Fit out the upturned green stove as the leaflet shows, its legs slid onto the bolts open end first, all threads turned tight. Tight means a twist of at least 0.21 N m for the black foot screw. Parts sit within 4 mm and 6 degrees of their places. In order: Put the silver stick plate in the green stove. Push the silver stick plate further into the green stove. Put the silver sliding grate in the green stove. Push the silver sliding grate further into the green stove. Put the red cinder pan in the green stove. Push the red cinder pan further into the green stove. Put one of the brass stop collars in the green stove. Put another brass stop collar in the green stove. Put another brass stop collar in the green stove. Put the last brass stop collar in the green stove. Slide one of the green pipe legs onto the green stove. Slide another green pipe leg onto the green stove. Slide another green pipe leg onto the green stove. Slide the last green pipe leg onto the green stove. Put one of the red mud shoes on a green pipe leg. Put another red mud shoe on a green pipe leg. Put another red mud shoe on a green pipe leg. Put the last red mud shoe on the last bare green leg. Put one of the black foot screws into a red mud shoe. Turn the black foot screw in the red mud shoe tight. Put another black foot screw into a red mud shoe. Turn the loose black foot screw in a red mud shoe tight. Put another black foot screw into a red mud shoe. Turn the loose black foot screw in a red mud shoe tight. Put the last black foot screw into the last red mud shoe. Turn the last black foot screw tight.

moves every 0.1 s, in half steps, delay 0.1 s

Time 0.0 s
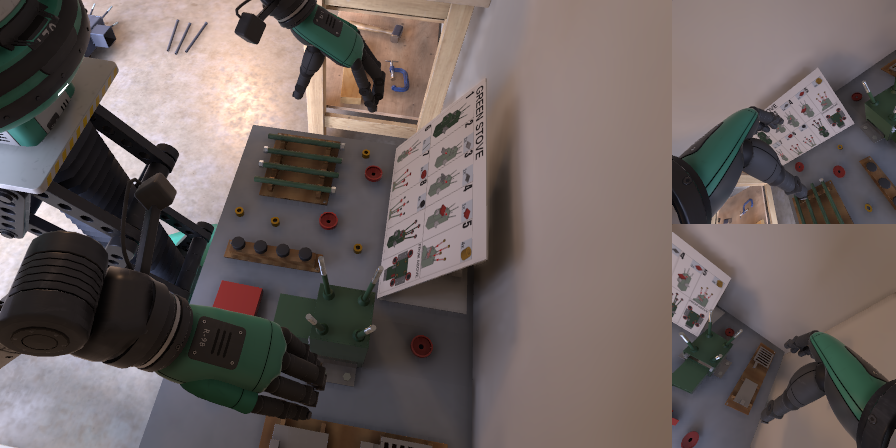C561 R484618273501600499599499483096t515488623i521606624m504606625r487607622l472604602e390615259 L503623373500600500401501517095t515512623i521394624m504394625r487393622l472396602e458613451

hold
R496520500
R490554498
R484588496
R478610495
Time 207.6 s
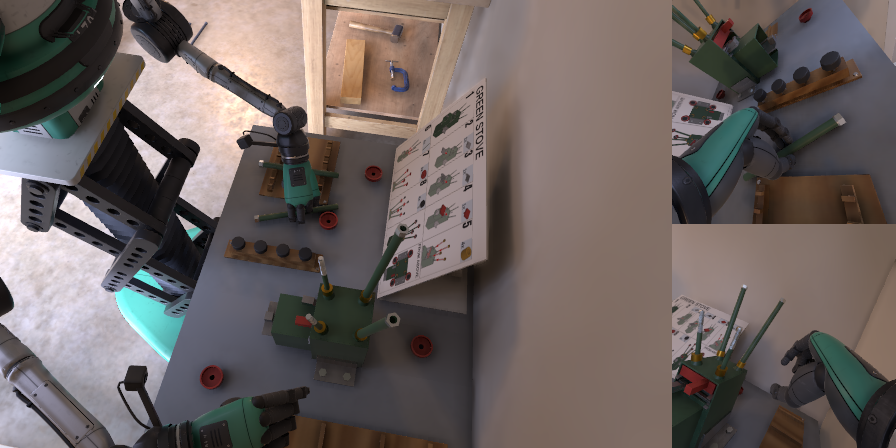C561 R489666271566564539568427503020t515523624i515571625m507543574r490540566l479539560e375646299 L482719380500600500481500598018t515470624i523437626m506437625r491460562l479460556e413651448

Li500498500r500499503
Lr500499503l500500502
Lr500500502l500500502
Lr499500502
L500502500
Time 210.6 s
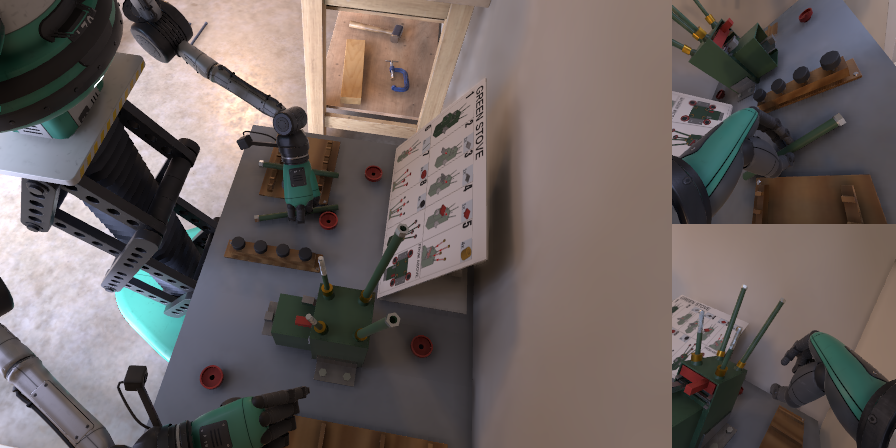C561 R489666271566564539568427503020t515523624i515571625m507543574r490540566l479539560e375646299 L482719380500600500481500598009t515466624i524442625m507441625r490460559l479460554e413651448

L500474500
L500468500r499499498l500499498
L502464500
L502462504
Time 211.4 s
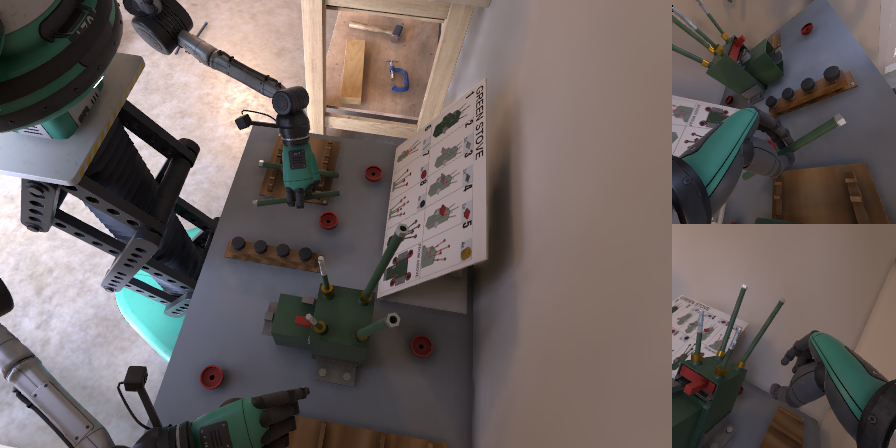C561 R489666271566564539568427503020t515523624i515571625m507543574r490540566l479539560e375646299 L483707386500600500487500599009t515466624i524441625m507441625r490458556l478458551e413649457

L504498574500518502500
L504498576500518502500e507484536
L504498576500518500500
L504500576500520500500
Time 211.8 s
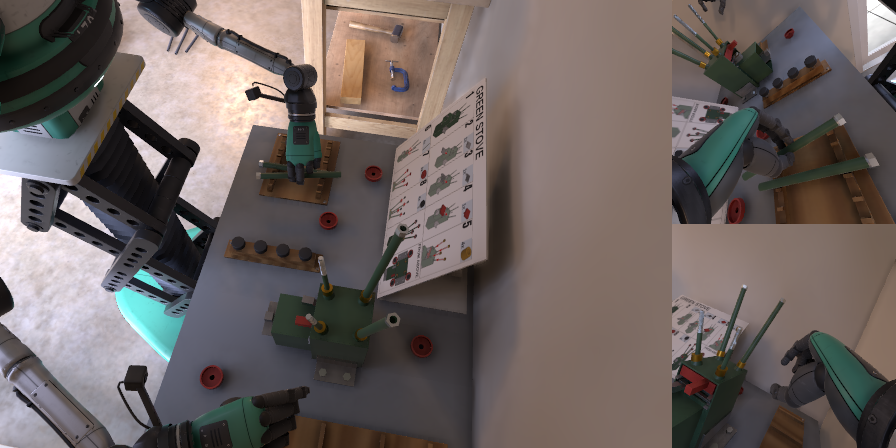C561 R489666271566564539568427503020t515523624i515571625m507543574r490540566l479539560e375646299 L484707403500600500501500600009t515466624i524441625m507441625r490458556l478458551e414645466

L504502574500520502500
L504504570500518502500
L503510548500512500500
L503516522
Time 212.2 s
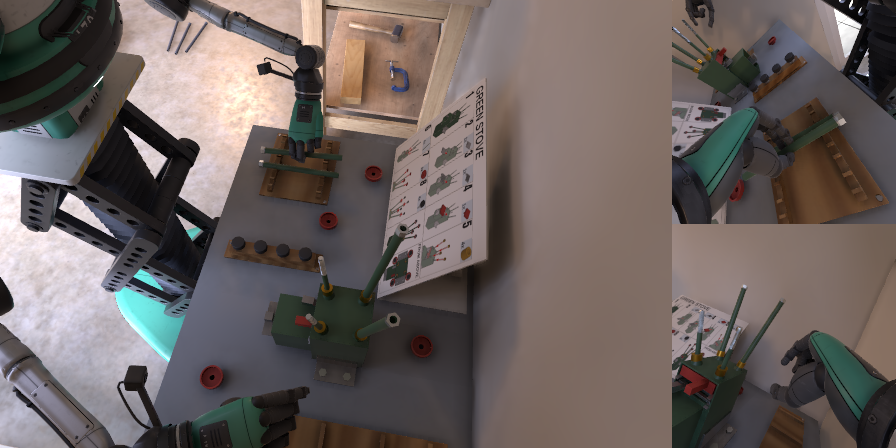C561 R489666271566564539568427503020t515523624i515571625m507543574r490540566l479539560e375646299 L484708418500600500515500599009t515466624i524441625m507441625r490458556l478458551e416641472

L498512506
L498504500
hold
hold
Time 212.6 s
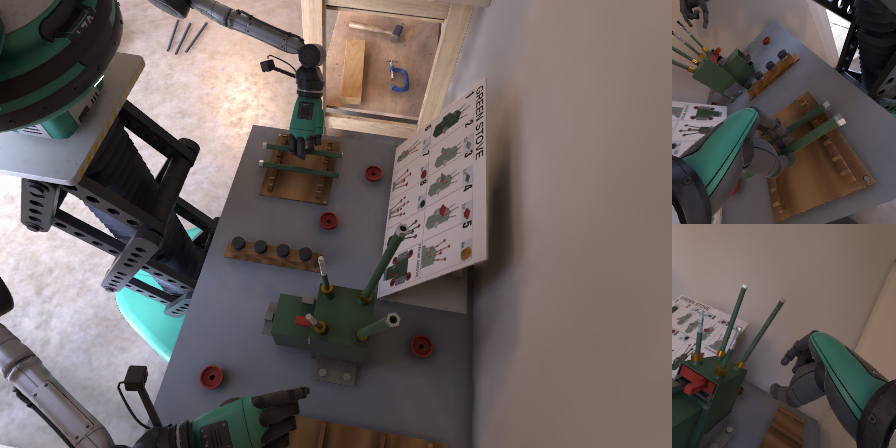C561 R489666271566564539568427503020t515523624i515571625m507543574r490540566l479539560e375646299 L484710420500600500515500599009t515466624i524441625m507441625r490458556l478458551e416641472

hold
L500502500
L500506500
L500510500
L500510500
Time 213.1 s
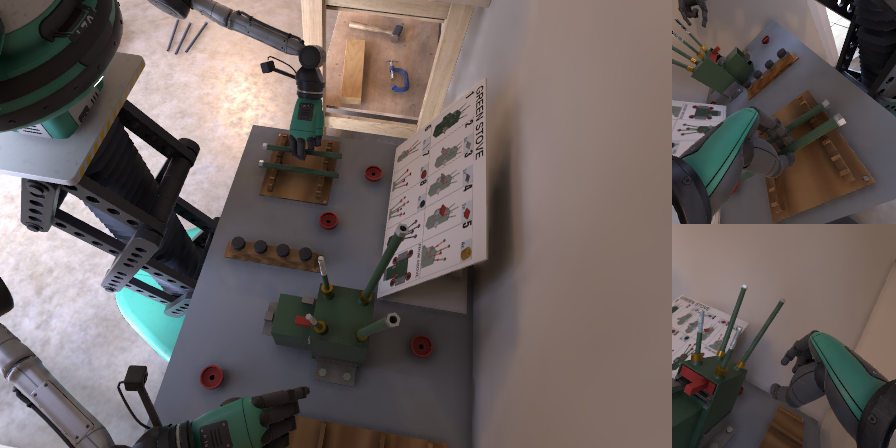C561 R489666271566564539568427503020t515523624i515571625m507543574r490540566l479539560e375646299 L484712420500600500515500599009t515466624i524441625m507441625r490458556l478458551e417642471

L500510500
L500510500
L500510500
L500508500
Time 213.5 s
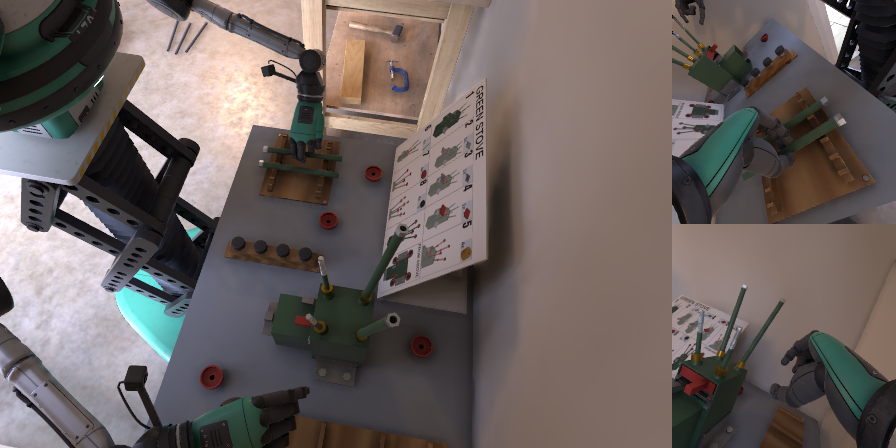C561 R489666271566564539568427503020t515523624i515571625m507543574r490540566l479539560e375646299 L485714420500600500515500599009t515466624i524441625m507441625r490458556l478458551e417642471

L500506500
L500504500
L500504500
L500498500
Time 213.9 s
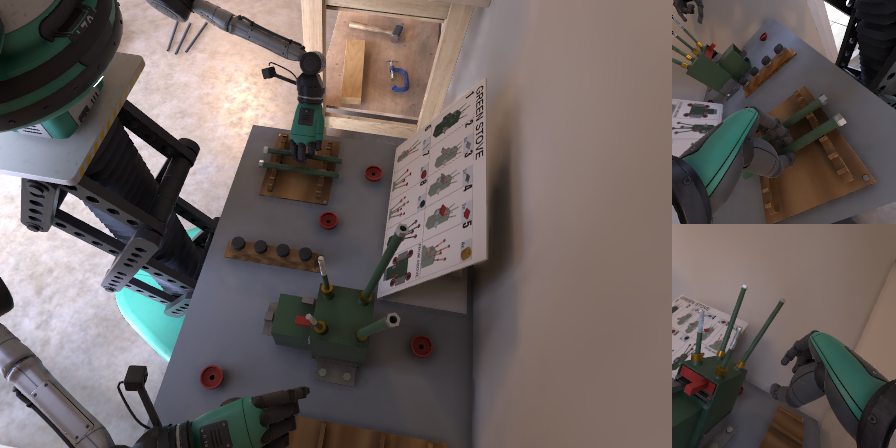C561 R489666271566564539568427503020t515523624i515571625m507543574r490540566l479539560e375646299 L485715420500600500515500599009t515466624i524441625m507441625r490458556l478458551e417642470

hold
hold
hold
hold
hold
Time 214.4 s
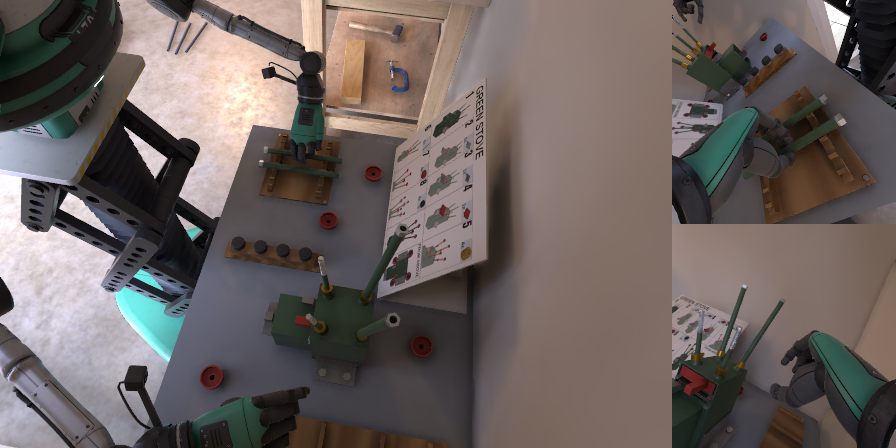C561 R489666271566564539568427503020t515523624i515571625m507543574r490540566l479539560e375646299 L485715420500600500515500599009t515466624i524441625m507441625r490458556l478458551e417642470

L500500500t501493498i500503499m499504499r500499500
Lt500499500i500501500m500501500r500499500
Lt500501500i500499500m500499500r500501500
Lt500501500i500498500m500498500r500501500
Lt500502500i500498500m500498500
Lt500502500i500497500m500497500
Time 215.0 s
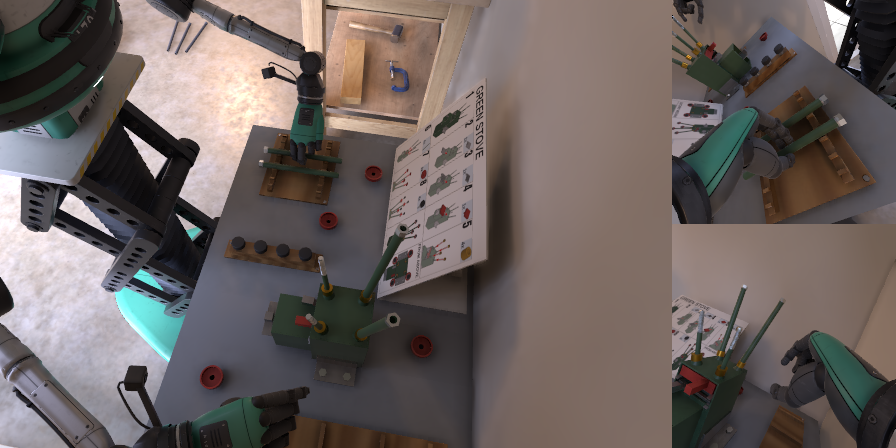C561 R489666271566564539568427503020t515523624i515571625m507543574r490540566l479539560e375646299 L485715420500600500515500599014t515468624i524439625m507439625r490459556l478458551e417642470

Lt500507500i500493500m500493500r500500503l500501501
Lr500501503l501502505
Lr500501507l500501504
Lm500498500l500501502
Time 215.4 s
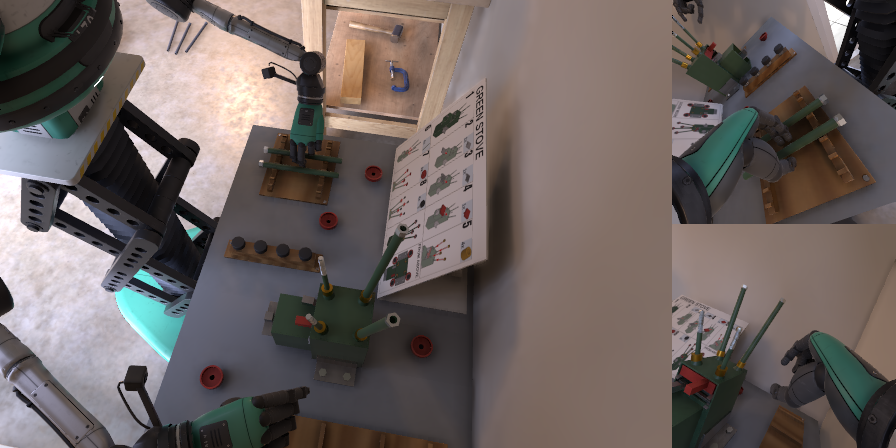C561 R489666271566564539568427503020t515523624i515571625m507543574r490540566l479539560e375646299 L485715420500600500515500599026t515474624i524433625m507433625r490460560l478460555e417642470

Lr500500503l501502503
Lr500500502
Lr500500502
Lr500500502l500500502
Li499499500r500500502
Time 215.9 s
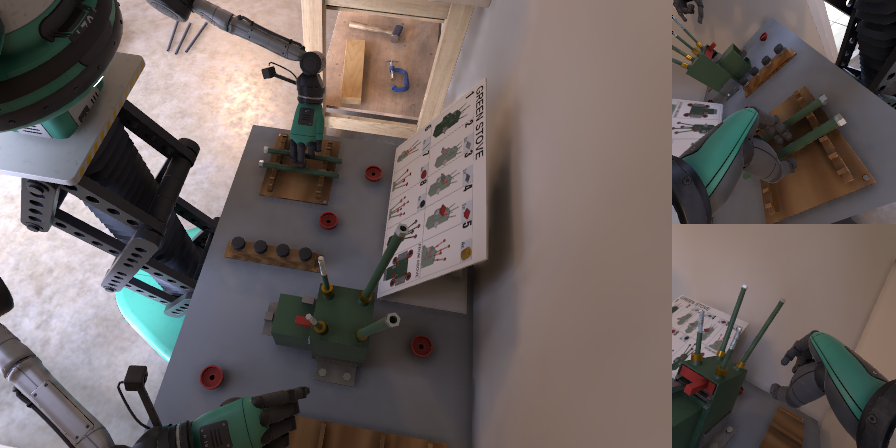C561 R489666271566564539568427503020t515523624i515571625m507543574r490540566l479539560e375646299 L485715420500600500515500599027t515475624i524432625m507432625r490460565l479462558e417642470

hold
Ll500499501
R500500500 L500498500
R500502500e502494502 L500492500e504490504
Re506486504 L500484500e506478508
Re508478506 L502474500e506468508
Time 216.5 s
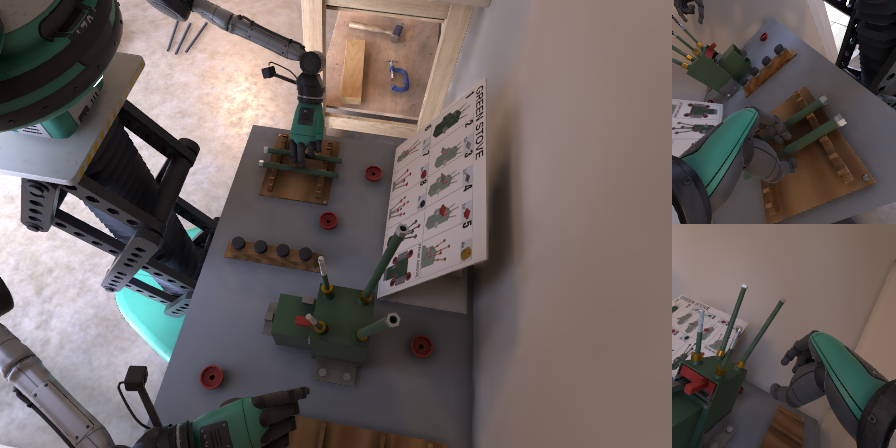C561 R489666271566564539568427503020t515523624i515571625m507543574r490540566l479539560e376645300 L485714420500600500515500599028t515475624i523432625m507432625r490460566l479461560e418640471

Re510472506 L500470500e506462506
Re512466506 L498466500e506458506
Re514464506 L500464500e504456504
Re514464506 L500464500e504458502
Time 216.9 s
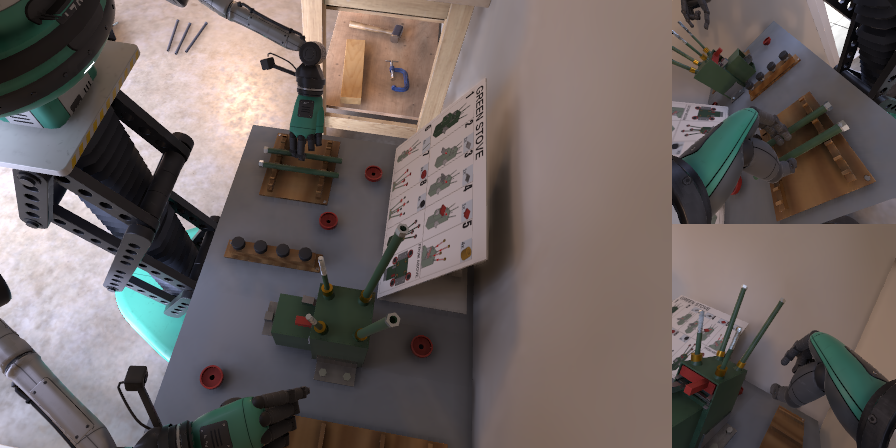C561 R489666271567564539568427503020t515523624i515571625m507543574r490540566l479539560e378638301 L485707420500600500515500599028t515475624i523432625m507432625r490460566l479461560e419631473

Re514466504 L500466500e504460502
R500500500e512470504 L500470500e504464504
Re510476504 L500474500e504470504
Re506482502 L498482500e504478504
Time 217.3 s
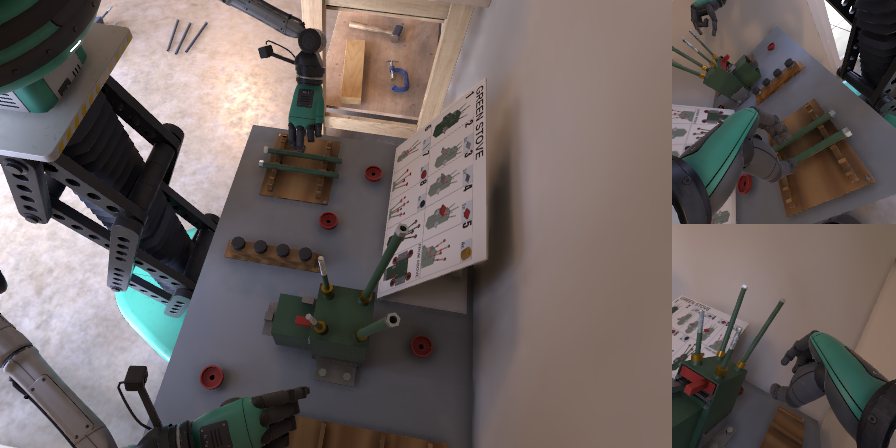C561 R489666271567564539568427503020t515523624i515571625m507543574r490540566l479539560e381631302 L485699420500600500515500599028t515475624i523432625m507432625r490460566l479461560e419623473

R500498500 L498490500e504486504
L500496500
hold
hold
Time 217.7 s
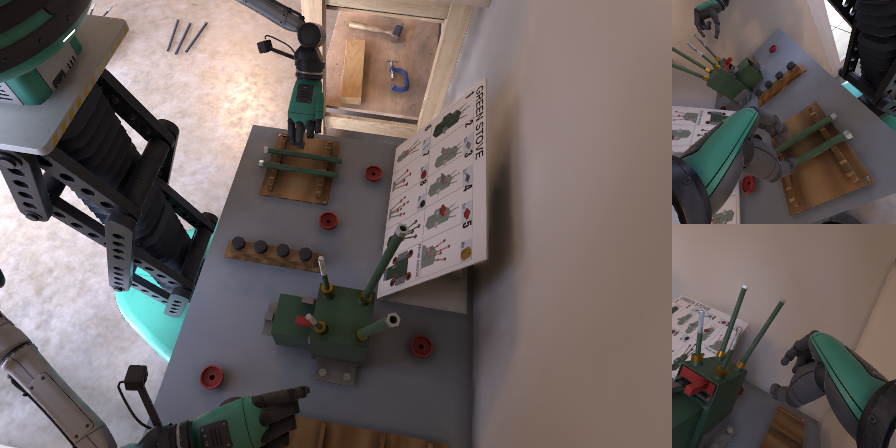C561 R489666271566564539568427503020t515523624i515571625m507543574r490540566l479539560e382630302 L485698420500600500515500599028t515475624i523432625m507432625r490460566l479461560e420621474

hold
hold
L500500502500484502500
L500502502498464502500
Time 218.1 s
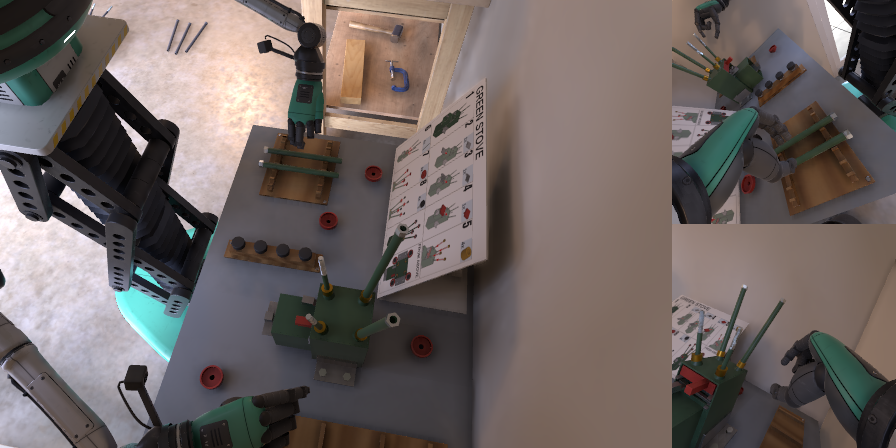C561 R489666271566564538568427503020t515523624i515571625m507543574r490540566l479539560e382630302 L485698420499600500511500599028t515475624i523432625m507432625r490460566l479461560e419622474

L500502502498450502500
L498502502498440502500
R498500500 L498502502500436502500
L498504502500436502500
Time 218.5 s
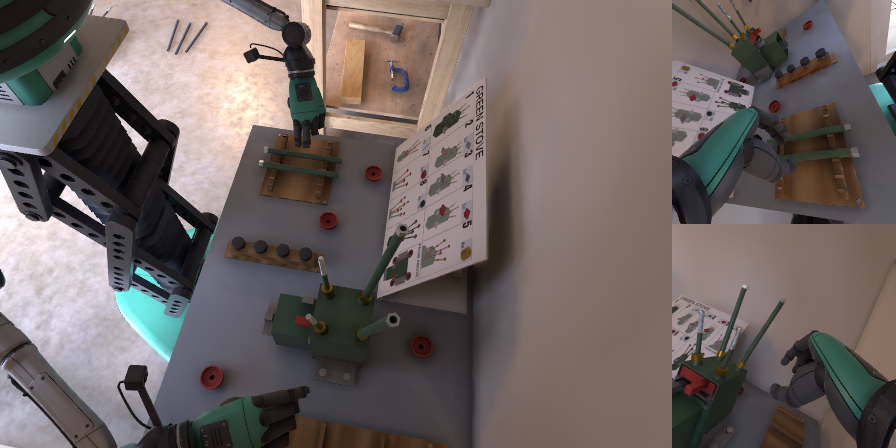C561 R489666271566564538568427503020t515523624i515571625m507543574r490540566l479539560e382630302 L484699420497600498463501593028t515475624i523432625m507432625r490460566l479461560e408622475

L500504502498438502500
L498504502498438502500e439514470
L498504502500436504500
L496504502500436504500
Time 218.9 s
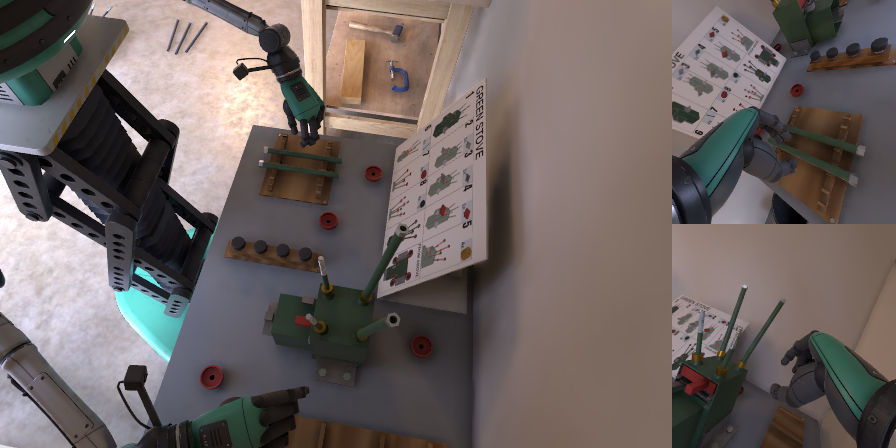C561 R489666271566564538568427503020t515523624i515571625m507543574r490540566l479539560e382630302 L484699420496600495428501569028t515475624i523432625m507432625r490460566l479461560e396625469

L498504502500436502500
L496504502500436502500
L496506502500436504500e454512425
L496506502500436504500e468506439
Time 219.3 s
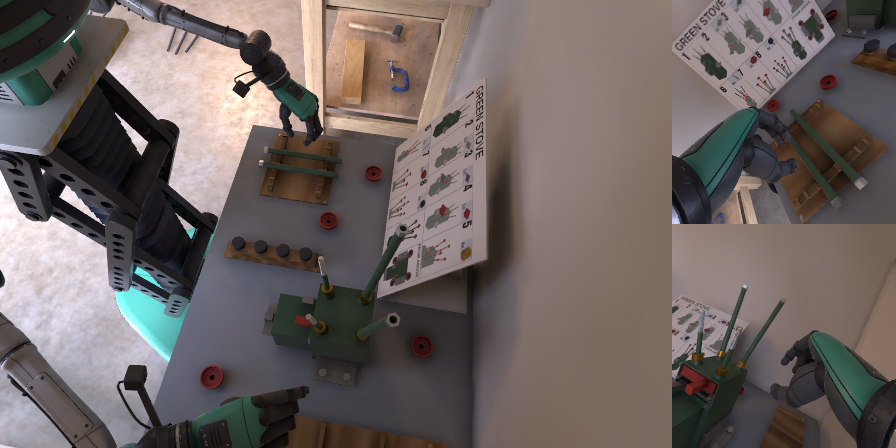C561 R489666271566564538568427503020t515523624i515571625m507543574r490540566l479539560e382630302 L484700421497600491402499522028t515475624i523432625m507432625r490460566l479461560e384628453

L498504500502436504500e476506439
L498504500502436504500e482506436
L498504498500438504500e490504438
L498504498500438504500e498504446
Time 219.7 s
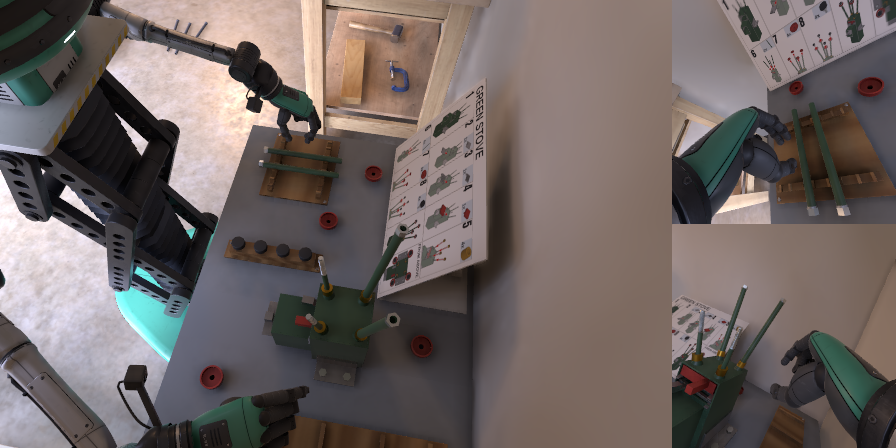C561 R489666271566564538568427503020t515523624i515571625m507543574r490540566l479539560e382630302 L484701421498599489402496480028t515475624i523432625m507432625r490460566l479461560e380629441

L498502500500436504500e507504456
L498504500500436504500e515506466
L500504498502436504500e523508477
L500504500502436504500e534510487
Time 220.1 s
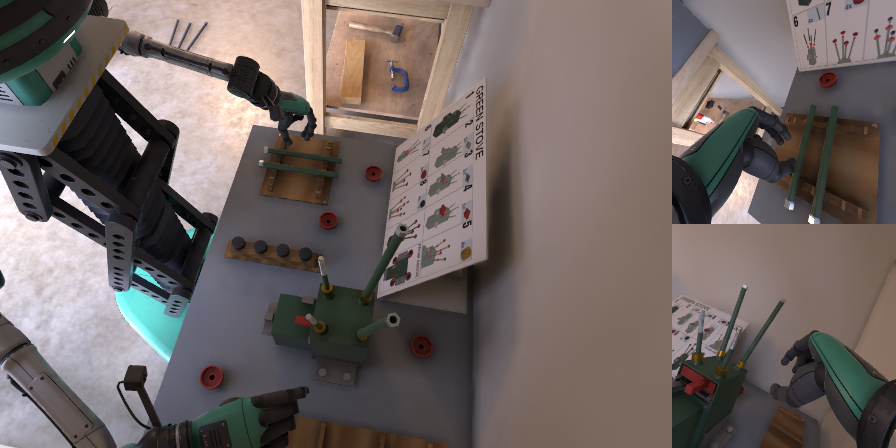C561 R489666271566564538568427503020t515523624i515571625m507543574r490540566l479539560e382630302 L483702421501599488422493437028t515475624i523432625m507432625r490460566l479461560e383631434

L500502500500436504500e540512493
L500502500500436504500e546512497
L500504500500438504500e550512501
L500508498498442504500e552510503
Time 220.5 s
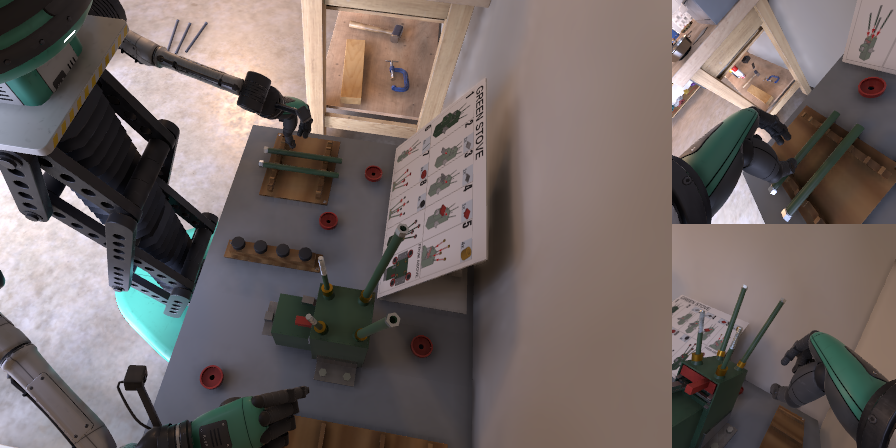C561 R489666271566564538568427503020t515523624i515571625m507543574r490540566l479539560e382630302 L483703422505599488460491409028t515475624i523432625m507432625r490460566l479461560e392633433

L500520498498456504500e548508505
L502528496500474504500e540506507
L502520498500488502500e524504505
hold
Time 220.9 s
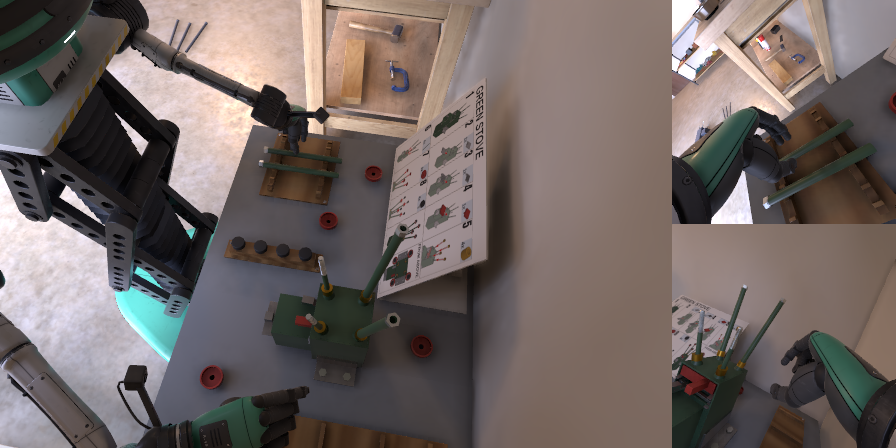C561 R489666271566564538568427503020t515523624i515571625m507543574r490540566l479539560e381630302 L484708421506599489483490402028t515475624i523432625m507432625r490460566l479461560e400634434

R500498500
hold
L500502500
L502510498
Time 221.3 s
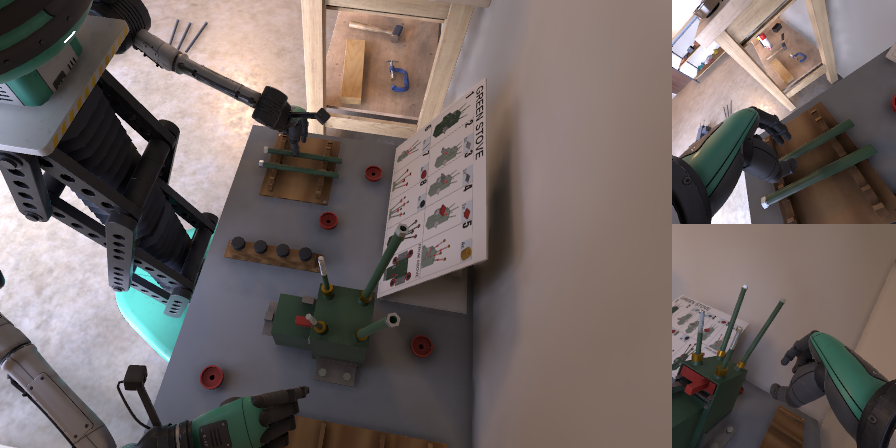C561 R489666271566564538568427503020t515523624i515571625m507543574r490540566l479539560e381630302 L484708421506599489483490402028t515475624i523432625m507432625r490460566l479461560e400634434

L504518498e514500508
L504524496e523500517
L504528496e525500519
L502526498e520500515
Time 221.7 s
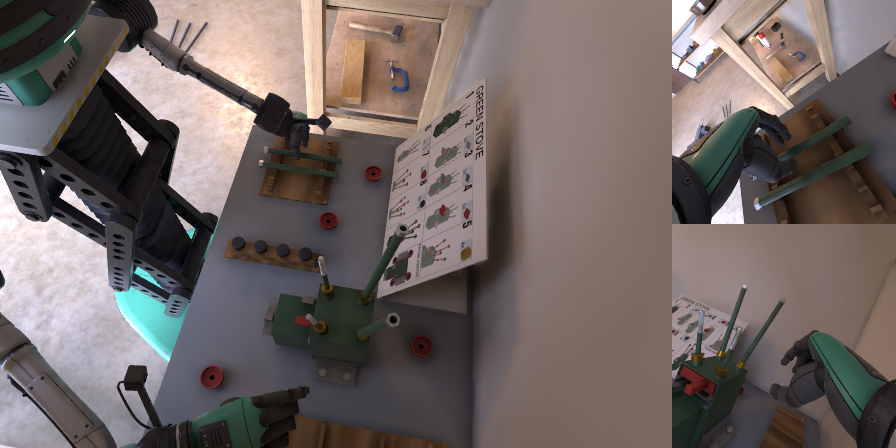C561 R489666271566564538568427503020t515523624i515571625m507543574r490540566l479539560e382630302 L484714420506599489483490402028t515475624i523432625m507432625r490460566l479461560e404634436

L502518498e514500512
L500510498
hold
hold
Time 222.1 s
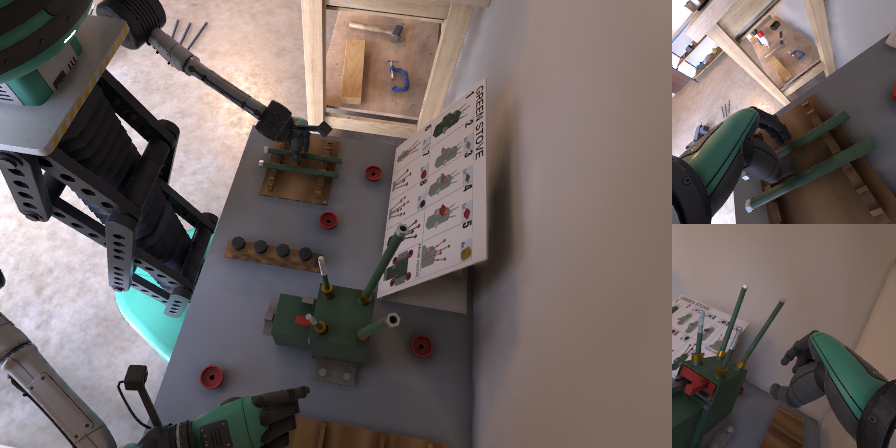C561 R489666271566564538568427503020t515523624i515571625m507543574r490540566l479539560e382630302 L485716420506599489482490402028t515475624i523432625m507432625r490460566l479461560e406634438

hold
Lt500497500i500502500m500503500
Lt500495500i500504500m500505500
Lt500495500i500504500m500505500
Lt500495500i500504500m500505500
Lt500496500i500504500m500505500
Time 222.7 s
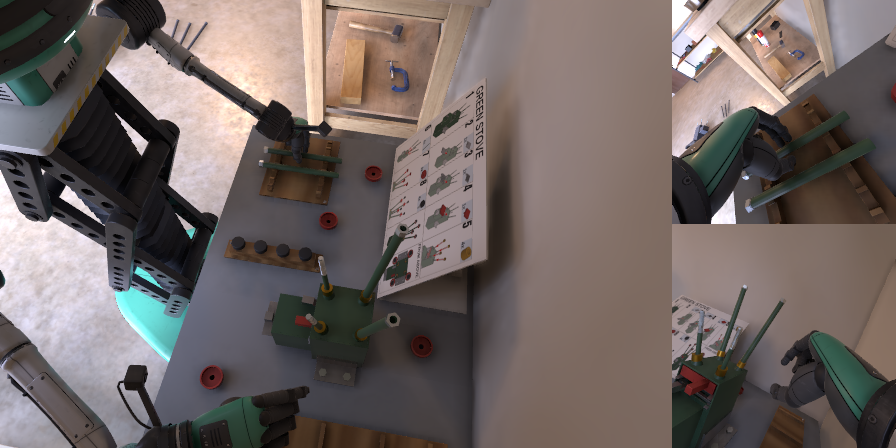C561 R489666271566564538568427503020t515523624i515571625m507543574r490540566l479539560e382630302 L485716420506599489483490402016t515469624i523436625m507438625r490460566l479461560e406634438

Lt500496500i500505500m500505500
Lt500496500i500505500m500505500
Lt500495500i500505500m500501500
Lt500498499i500501500m500502499
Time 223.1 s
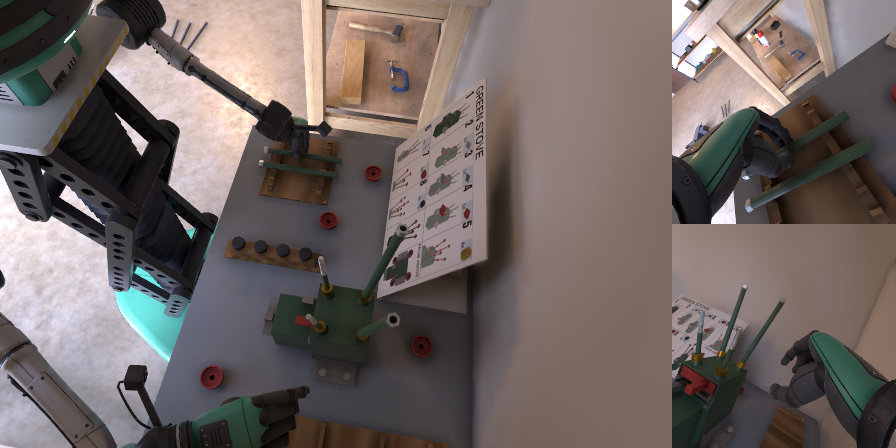C561 R489666271566564538568427503020t515523624i515571625m507543574r490540566l479539560e382630302 L485716420506599489483490402011t515466625i524440626m507440626r490460566l479461560e406634438

L500500500t501493498i500502499m499504498r500500499l500500499
Lt501489496i499505498m499507497r500500497l501500497
Lt501486495i499506497m499508496
Li499506498m500507497r500500497l501499497
Lt501487496i499507498m500508497r500500497l501500497
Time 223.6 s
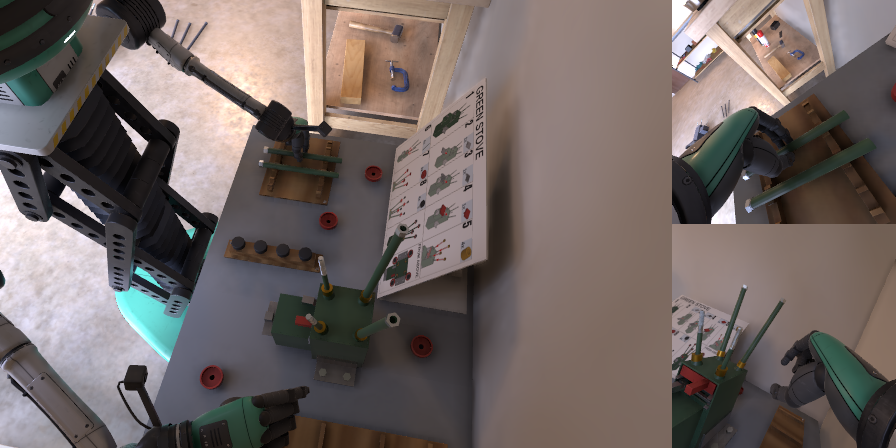C561 R489666271566564538568427503020t515523624i515571625m507543574r490540566l479539560e382630302 L485716420506599489482490402008t515465624i523441625m506441625r490460563l479461557e406634438

Lr500500497l500500498
Lr500500497l500500498
hold
L500496500r500499497l500499498
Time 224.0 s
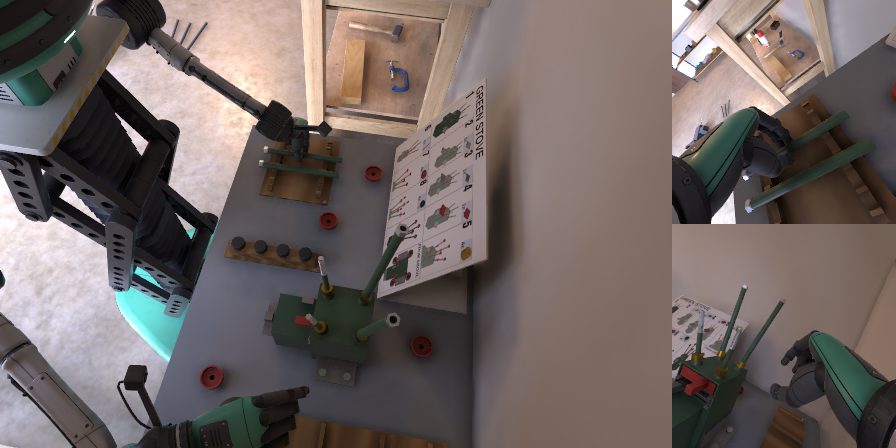C561 R489666271566564538568427503020t515523624i515571625m507543574r490540566l479539560e382630302 L485716420506599489482490402008t515465624i523441625m507442626r490460560l479460554e406634438

L500480500e500500516
L502460500e503498532
L506440496500504498500r500499498l500499499e509496544
L510424484500510498500e515494546
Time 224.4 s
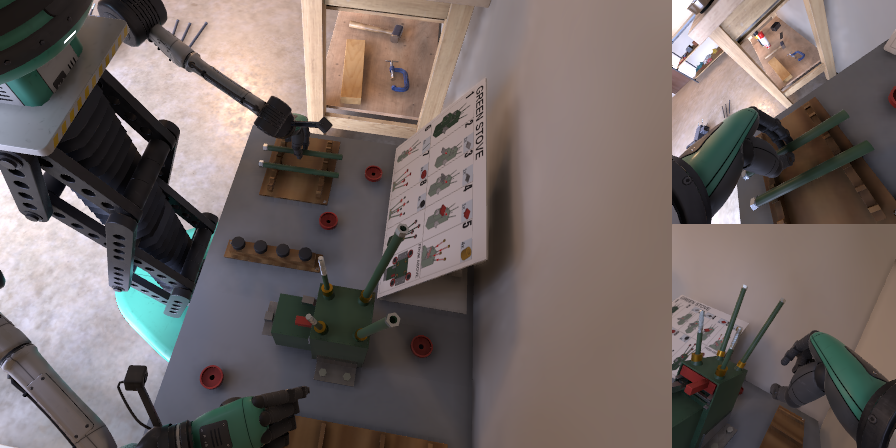C561 R489666271566564539568427503020t515523624i515571625m507543574r490540566l479539560e382630302 L485710420506599489482490402008t515465624i523441625m507442626r490459558l479460552e407634444

L523416455500526498500e525494529
L536414429500544498500r499499499l500499499
L544414415502552498500
L543414409502556496500
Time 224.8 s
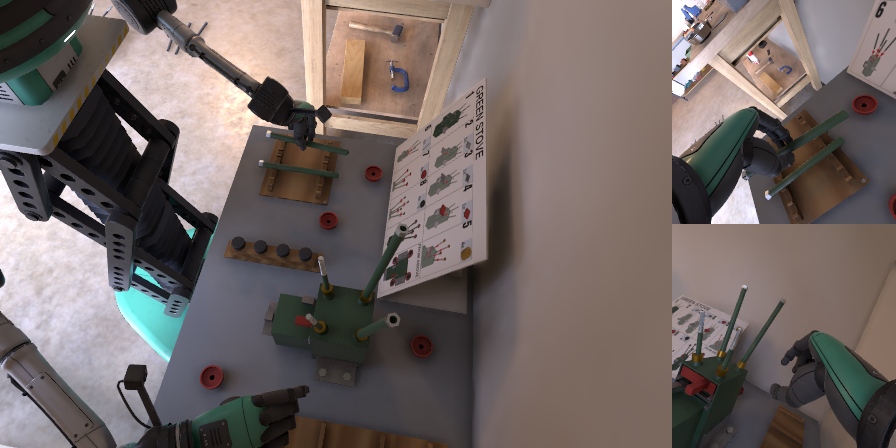C561 R489666271566564538568427503020t515523624i515571625m507543574r490540566l479539560e382630302 L490692409505599488459491409008t515465624i523441625m507442626r490458556l478458551e413633447

L541414407504558494500
L539412407506558492500
L537410407508558490500e560488486
L533410407510558490500e564486484
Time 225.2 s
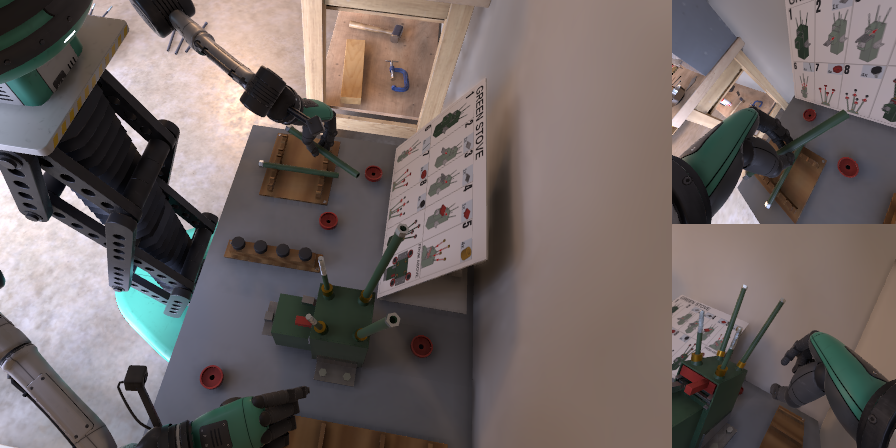C561 R489666271566564538568427503020t515523624i515571625m507543574r490540566l479539560e382630302 L499673389505599490424498435008t515465624i523441625m507442626r490458556l478458551e425631443

L529410405512560488500e570480484
L525410405514562486500e570474482
L521412405517562481500e563472476
L517414405519560479500e557470470
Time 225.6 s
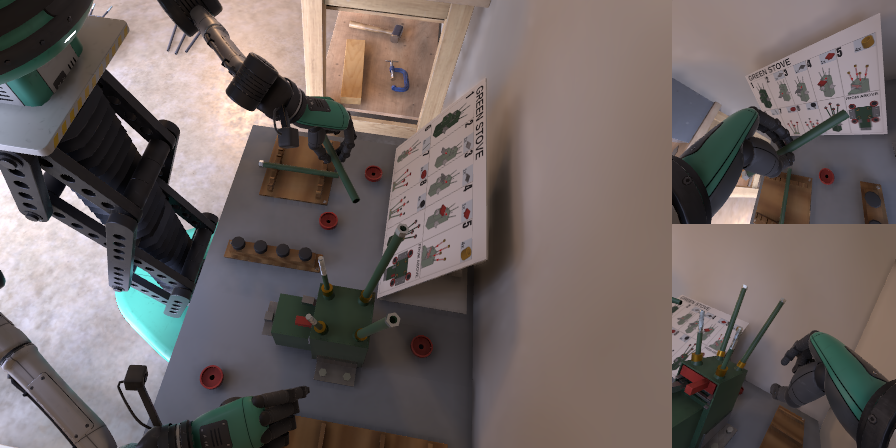C561 R489666271566564538569427503020t515523624i515571625m507543574r490540566l479539560e382630302 L505653368513599498404512476008t515465624i523441625m507442626r490458556l478458551e440626438

L513420410523560477500
L509426412525558475500
L504434416525556473500
L500438418525556471500
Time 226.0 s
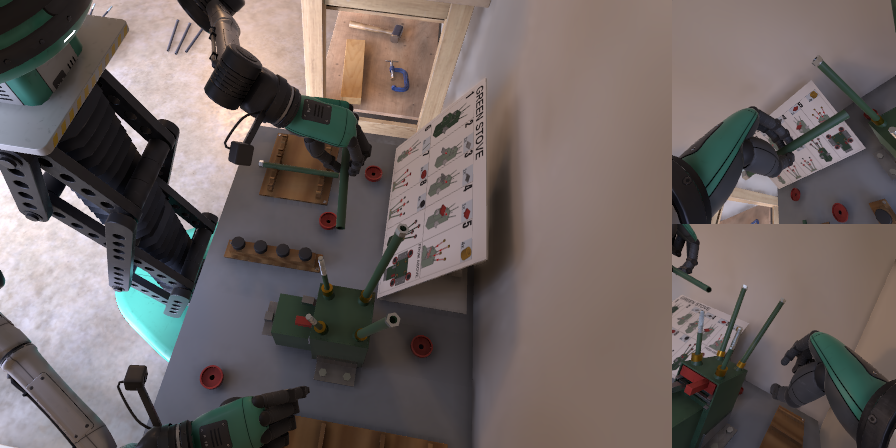C561 R489666271566564538568427503020t515523624i515571625m507543574r490540566l479539560e382630302 L508636349532595507407529523008t515465624i523441625m507442626r490458556l478458551e451619431

L496444420527554469500
L492452422529550467500e539464477
L488460426531548465500e535462479
L484466430531548463500e529466481
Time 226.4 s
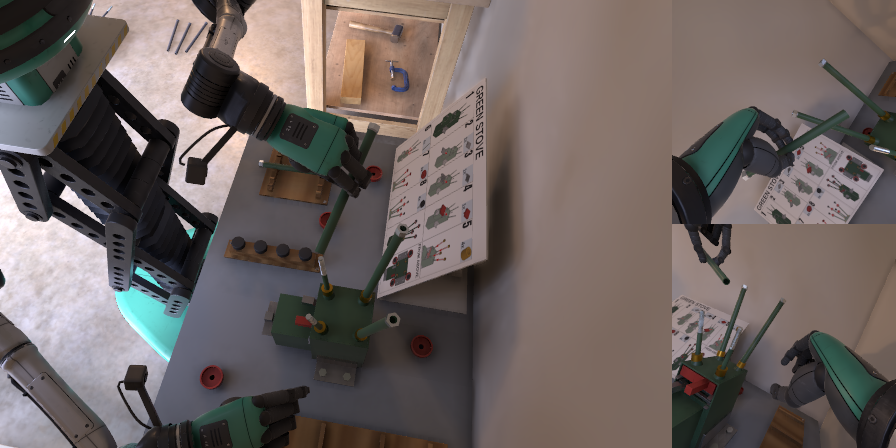C561 R489666271566564538568427503020t515523624i515571625m507543574r490540566l479539560e382630302 L508625332557582510433539563008t515465624i523441625m507442626r490458556l478458551e459611426

L480472431531546461500e525468481
L478480435531544459500e521470481
L474486437531542459500e519470481
L470492439531542457500e513474482
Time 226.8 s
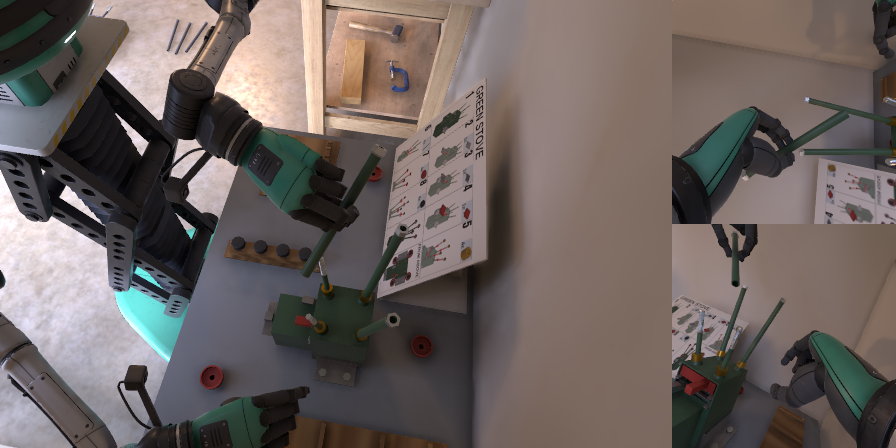C561 R489666271566564538568427503020t515523624i515571625m507543574r490540566l479539560e382630302 L504618317581558505470534589008t515465624i523441625m507442626r490458556l478458551e464604421

L468500443531540455500e505484482
L464504445531538455500
L462510447531536453500
L461516449531536451500e493504482
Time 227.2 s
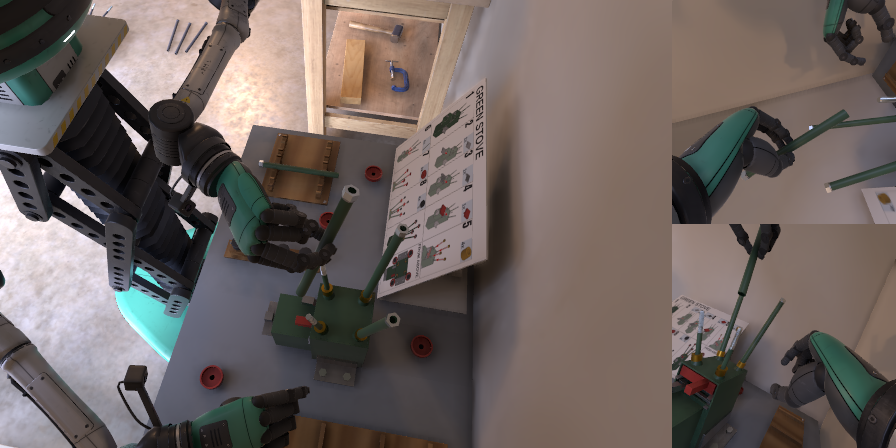C561 R489666271566564538568427503020t515523624i515571625m507543574r490540566l479539560e382630302 L497618304595528490507514599008t515465624i523441625m507442626r490458556l478458551e465600416

L461524455531534451500e478528489
L463532461527530457500e470538493
L477538477517520469500e468538499
L492540492510512484500e472534505
